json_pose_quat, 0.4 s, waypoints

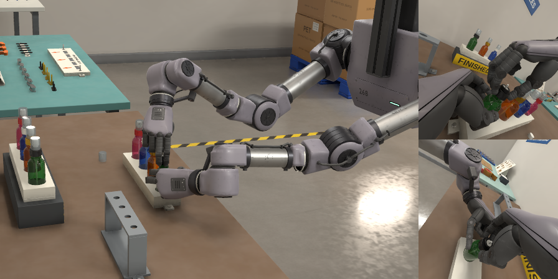R 678 -170 124, 0 0 -100, 54 84 0, 26, tips 15 23 124, 22 65 126, 5 65 125, -11 40 66, -27 38 59. L 679 -165 80, -26 -90 -34, -96 28 0, 31, tips 16 -23 124, 23 -70 125, 5 -69 125, -12 -43 56, -28 -40 51. Base. Camera 1465 1259 787, -51 -79 -35, -85 53 5
{"right": {"position": [0.678, -0.170, 0.124], "rotation": [0.002, -0.283, -0.959, 0.001], "gripper": 0.026, "thumb": [0.015, 0.023, 0.124], "index": [0.022, 0.065, 0.126], "middle": [0.005, 0.065, 0.125], "ring": [-0.011, 0.040, 0.066], "little": [-0.027, 0.038, 0.059]}, "left": {"position": [0.679, -0.165, 0.080], "rotation": [0.458, 0.492, -0.655, 0.345], "gripper": 0.031, "thumb": [0.016, -0.023, 0.124], "index": [0.023, -0.070, 0.125], "middle": [0.005, -0.069, 0.125], "ring": [-0.012, -0.043, 0.056], "little": [-0.028, -0.040, 0.051]}, "base": [0.000, 0.000, 0.000]}

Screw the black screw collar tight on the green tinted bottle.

{"right": {"position": [0.677, -0.170, 0.123], "rotation": [0.000, -0.664, -0.748, 0.001], "gripper": 0.005, "thumb": [0.020, 0.069, 0.103], "index": [0.020, 0.040, 0.116], "middle": [0.005, 0.043, 0.114], "ring": [-0.011, 0.040, 0.063], "little": [-0.027, 0.038, 0.056]}, "left": {"position": [0.678, -0.165, 0.079], "rotation": [0.458, 0.493, -0.654, 0.345], "gripper": 0.017, "thumb": [0.023, -0.073, 0.097], "index": [0.021, -0.041, 0.114], "middle": [0.005, -0.042, 0.112]}}
